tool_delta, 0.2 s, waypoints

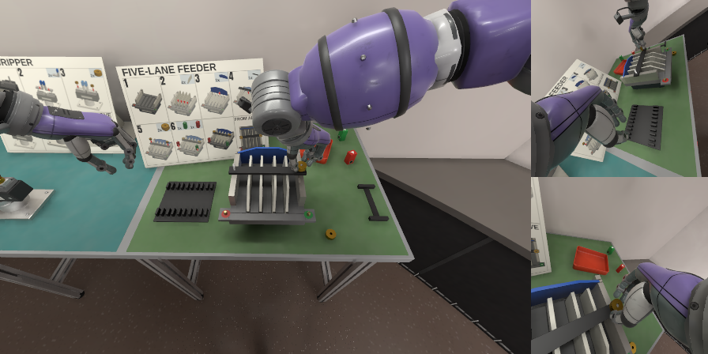R 87 350 339, 0 100 0, 78 0 62, 23, tips 15 27 124, 24 66 125, 6 64 125, -10 43 56. L -306 306 291, 0 100 0, -77 0 -64, 16, tips 15 -32 124, 24 -62 125, 6 -62 125, -10 -41 65. Base. Head 0 50. Camera 503, 0 76 64, 100 0 0

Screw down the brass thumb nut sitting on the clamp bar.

R500500499500500397503t500499500i500500500m500504500r500498504 L500499500500500500499t499499500i500500500m500500501r500500500 B501500500
